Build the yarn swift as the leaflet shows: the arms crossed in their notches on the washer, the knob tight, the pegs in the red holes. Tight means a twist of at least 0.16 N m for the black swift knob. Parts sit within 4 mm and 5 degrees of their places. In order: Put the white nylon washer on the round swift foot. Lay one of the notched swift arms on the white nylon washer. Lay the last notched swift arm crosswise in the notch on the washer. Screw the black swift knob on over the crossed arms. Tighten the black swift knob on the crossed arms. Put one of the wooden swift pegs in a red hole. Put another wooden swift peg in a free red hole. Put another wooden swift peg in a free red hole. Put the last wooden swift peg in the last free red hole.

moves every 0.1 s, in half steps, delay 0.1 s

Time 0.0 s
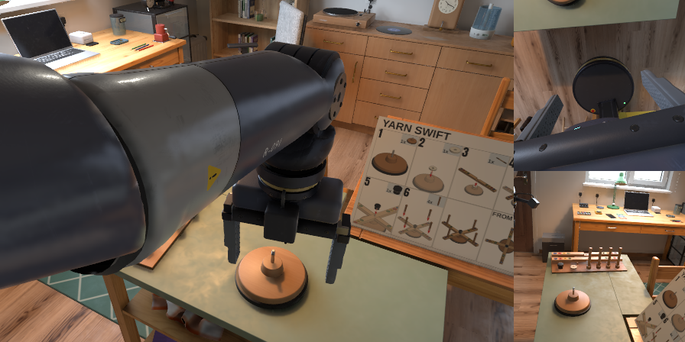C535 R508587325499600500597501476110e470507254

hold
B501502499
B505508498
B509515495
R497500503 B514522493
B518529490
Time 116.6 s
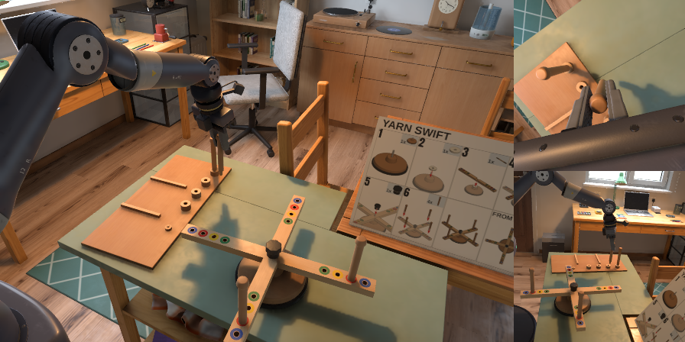C535 R485625461516597519575500434020e430540385

R582472442
R580474444
R582476442
R579480442
R572490447
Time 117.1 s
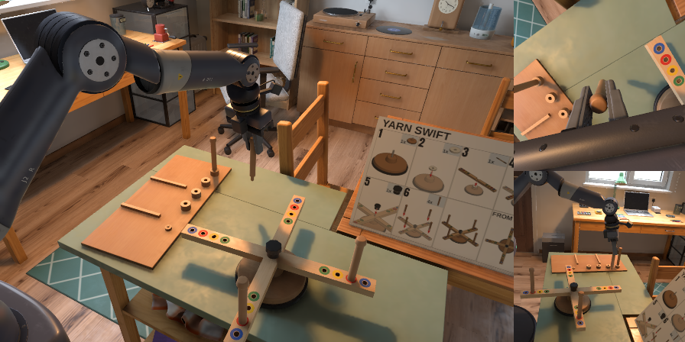C535 R505619447515597519575501434020e440539377

R565498451
R560504457
R553508462
R543510466
R532508475
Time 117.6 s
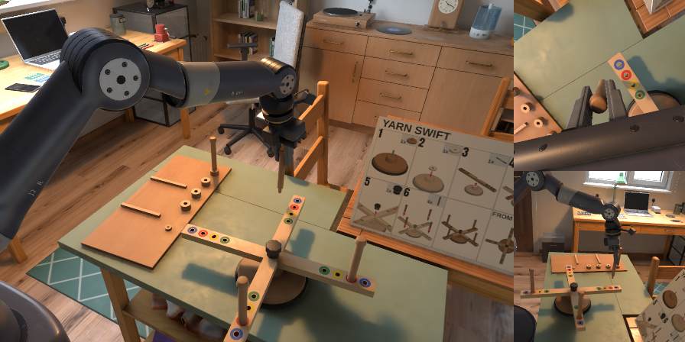C535 R521621436515597519575501434020e449544373

R517504485
hold
R499498499
hold
hold
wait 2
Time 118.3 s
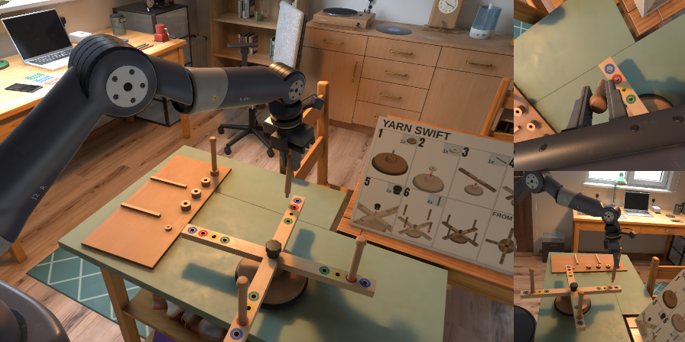C535 R523622435516597519575500434020e450545372

R497498500
hold
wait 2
R508502486
R518504473
R522506468
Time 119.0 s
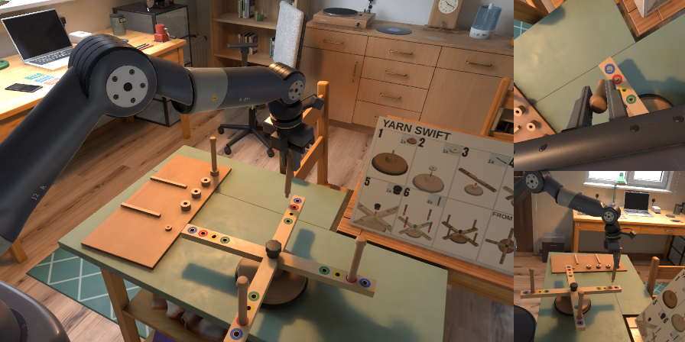C535 R524622433516597519575500434020e451545371

R519506474
R512508484
R503506494
R499508499
R499508499
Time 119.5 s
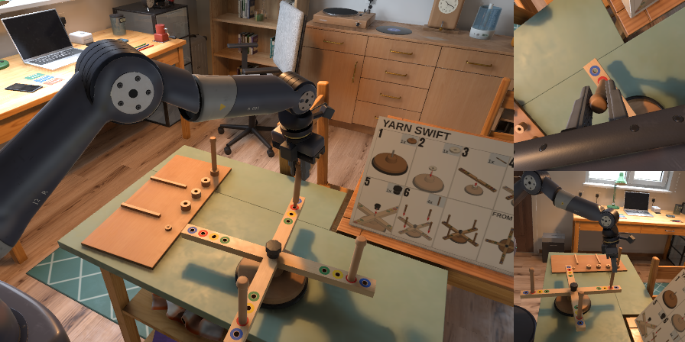C535 R528625429516597519575500434020e453546370

R499510499
R499510499
hold
hold
hold
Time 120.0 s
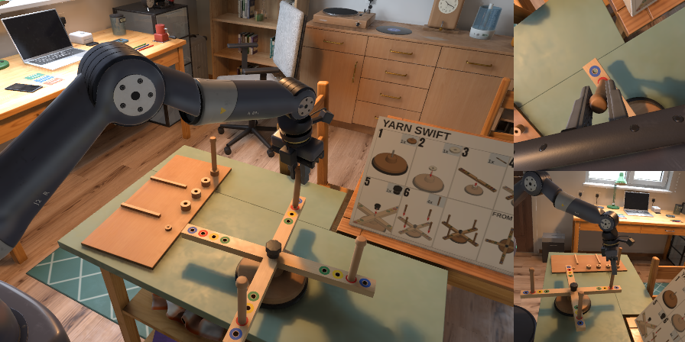C535 R528627429516597519575500434020e454547370

R499506499
R499512499500500500522
hold
R499500499
hold
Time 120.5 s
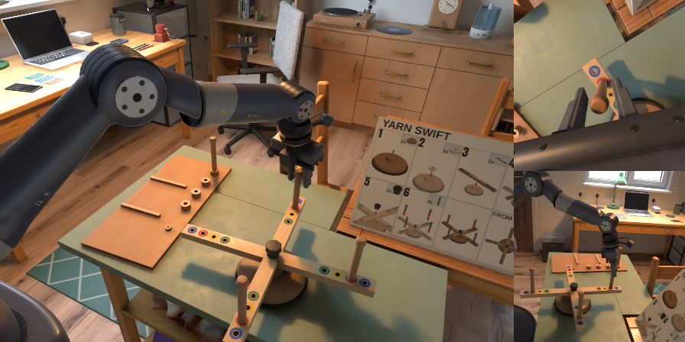C535 R528629429516597518575500434042e454548371

hold
hold
hold
R499476499
R497452500
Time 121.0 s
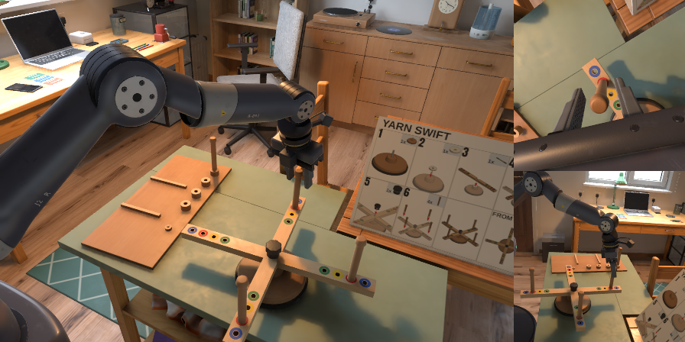C535 R528626429516597519575500434042e454547370

R490428507
R479420519
R457438539501500499500
R438464560
R429484570501500499500
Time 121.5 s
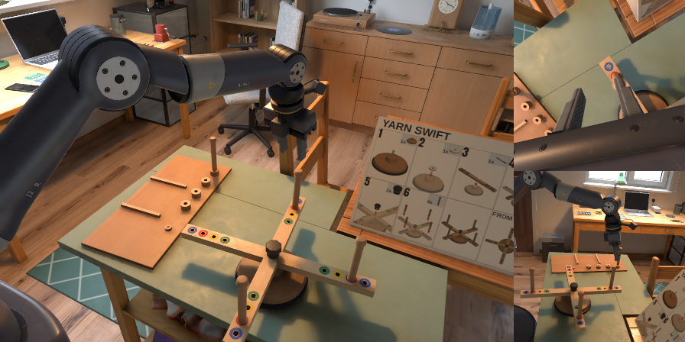C535 R517611440516597519575500434042e447541372

R424494572
R424502572501500499500
R427510571503500497500
R427520571
R428526567503500500500
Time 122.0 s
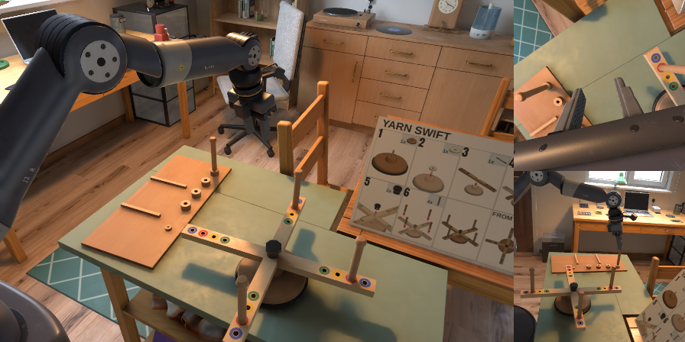C535 R499613458518596520575500434042e437540382

R430530566504500498500
R428532567
R430534566501500499500
R434534564501500499500
R438530560
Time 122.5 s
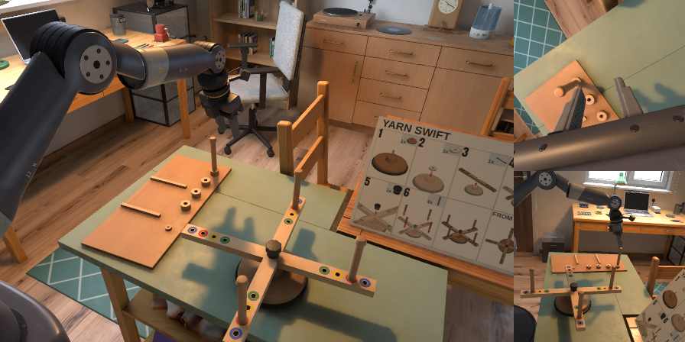C535 R480623476519596522575500434042e429547392

R445526553504498498500
R455520542
R467512529
R483506515
hold
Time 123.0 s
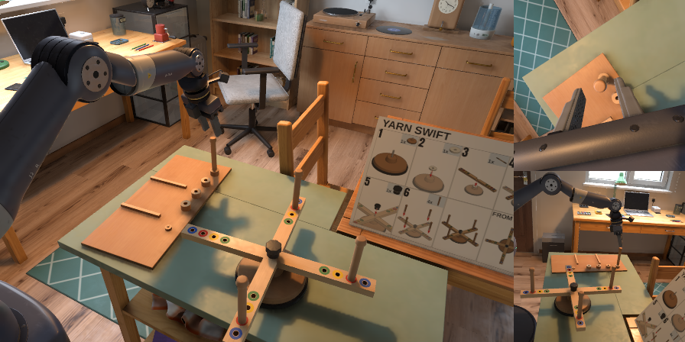C535 R469628487520595523576500434042e424553398

hold
hold
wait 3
R503498497
hold
R500498497
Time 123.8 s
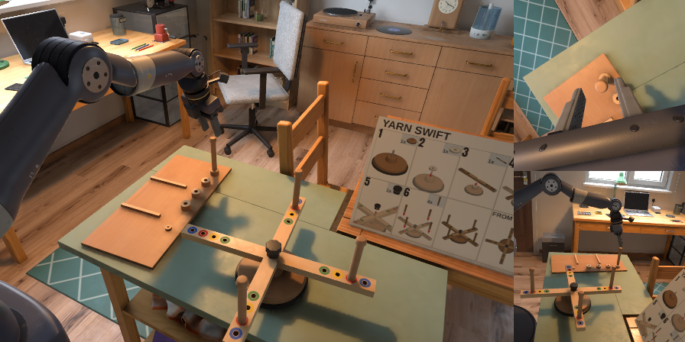C535 R469628487520595523576500435042e424553398

hold
R500500500
R507516504
R513534510
R512550508
R504552501
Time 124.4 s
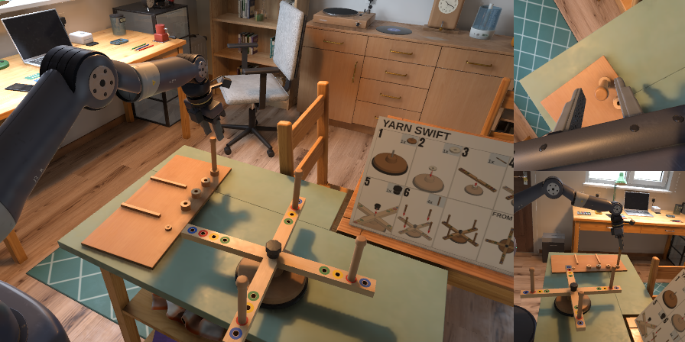C535 R472637489520595523576500435042e426558401

R500542497
R500530497
R500516497
hold
hold
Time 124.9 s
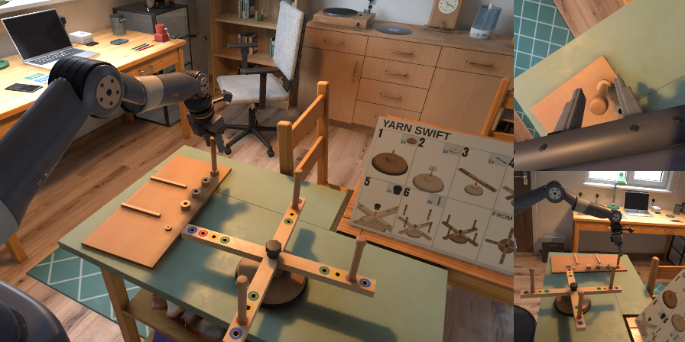C535 R472642489520595523576500435042e426561402

R499498499500500500460
R499498499500500500460
R500498497500500500460
hold
hold
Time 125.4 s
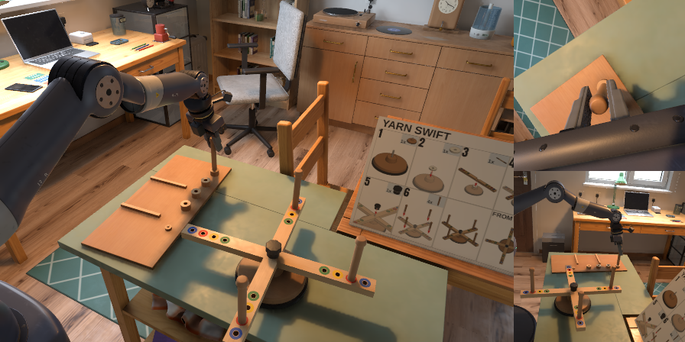C535 R471642489520595523576500434021e426561402

hold
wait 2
R500478500
R500458494
R498442476
R499438455
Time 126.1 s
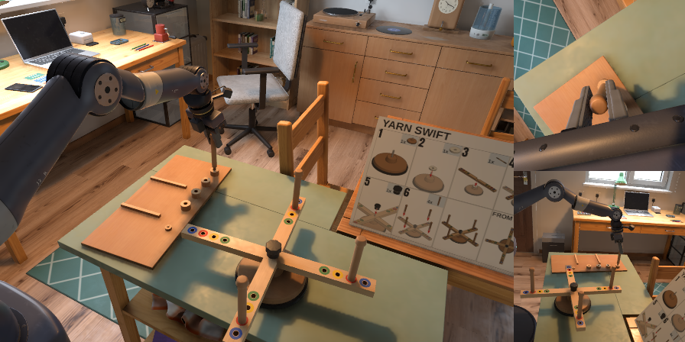C535 R471637488520595523576500435020e426556399

R498450429
R496468411
R494474404
R496474403
R496476403
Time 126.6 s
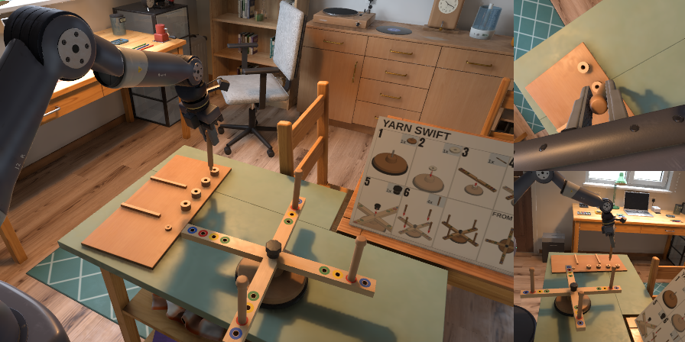C535 R470625464520595524576500435020e423533383

R496476403
R494474404
R497476404
R496480403
R494484404
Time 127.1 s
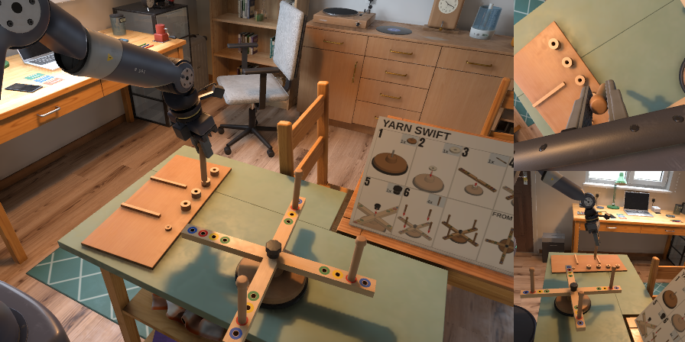C535 R469620440520595524576500434020e418518365

R496492414
R496500422
R497506431
R498508438
R497510448
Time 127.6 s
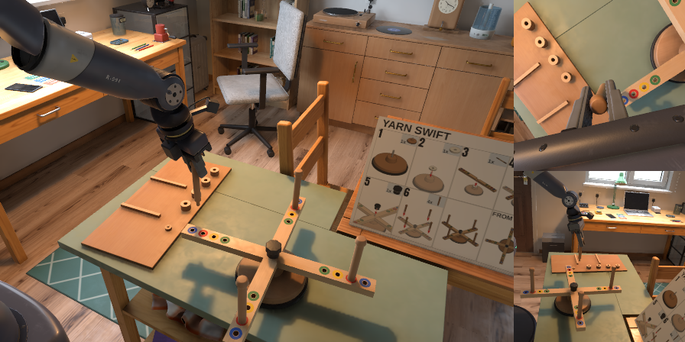C535 R468620418520595524575500434020e414512352

R497510459
R499506477
hold
hold
hold
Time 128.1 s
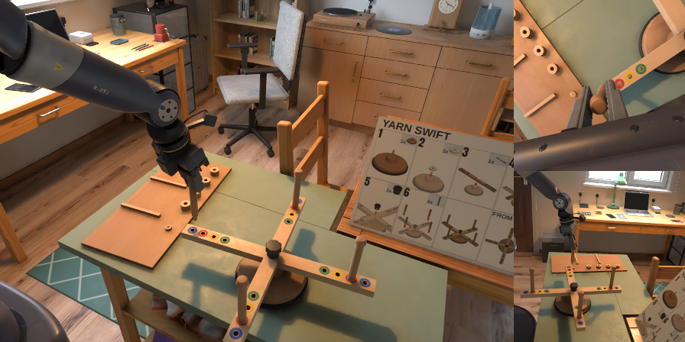C535 R468621411520595523575500434020e414511350

hold
hold
R500500500
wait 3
R508504486
R519510471
R523512467
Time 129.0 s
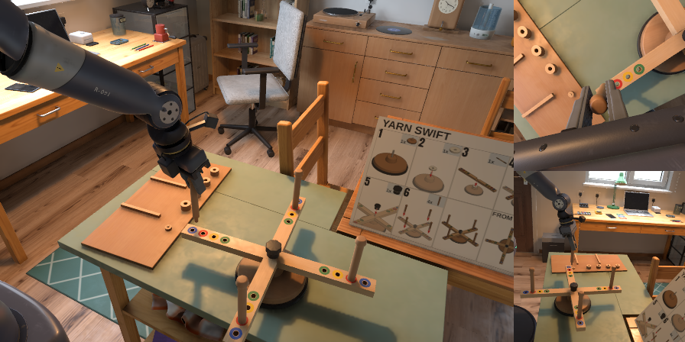C535 R470623408520595523576500434020e415511350

R520510473
R511508483
R504508493
R499508499
R499510499
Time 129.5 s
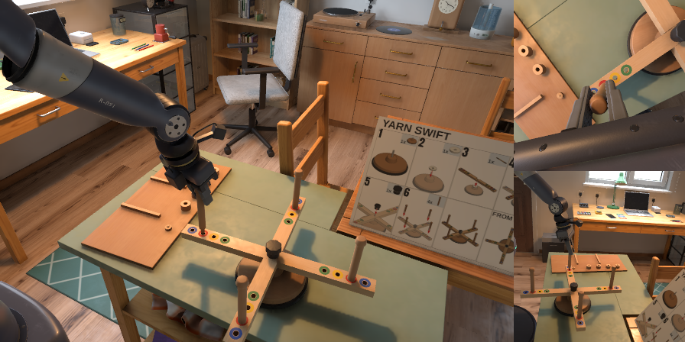C535 R473625404520595523575500434020e417512349

R500510500
R500510500
R499506499
hold
hold
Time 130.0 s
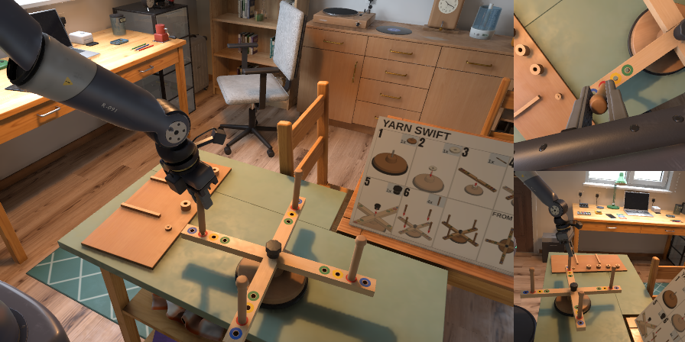C535 R473628404520595523575500434020e418512350

hold
R500506500
R500512500500500500522
R500510500
hold
hold
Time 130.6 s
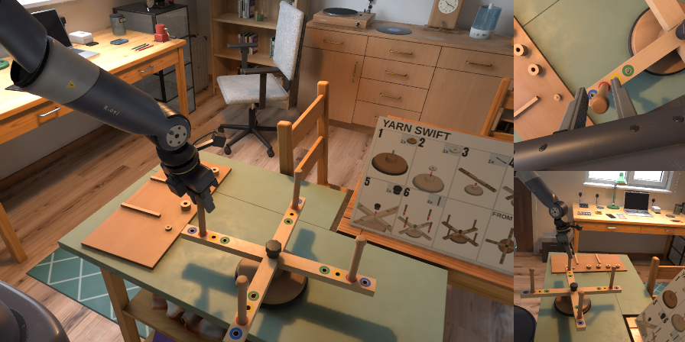C535 R473630405520595523575500434042e419513351

hold
hold
R500478497500500500540
R500458497500500500540
R497440497500500500540
R493432493500500500540
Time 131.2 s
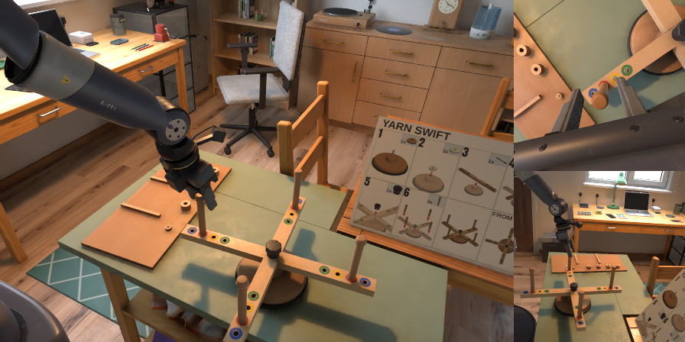C535 R472622404520595523575500434061e415510347

R484426482500500500540
R478428477500500500540
R478442479
R484464485
R494482492
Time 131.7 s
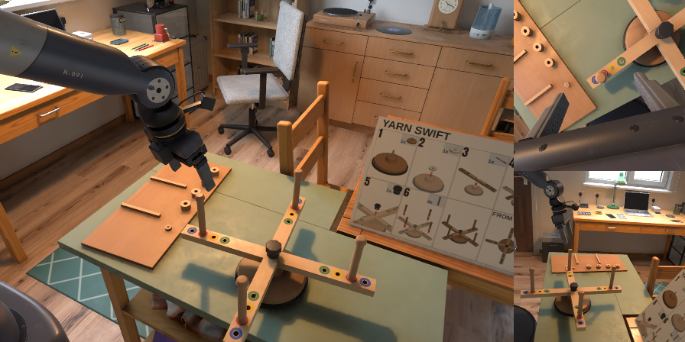C535 R468606400520595524576500434101e403506337

hold
R500500500
hold
hold
hold
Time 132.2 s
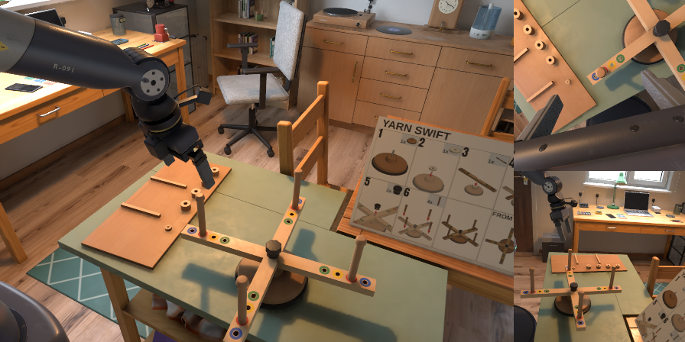C535 R467604399520595523576500434110e403506336

hold
hold
hold
hold
hold
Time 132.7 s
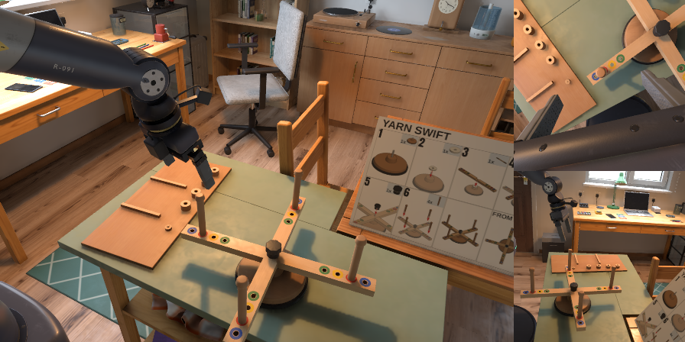C535 R467605399520595523576500435110e403506336

done
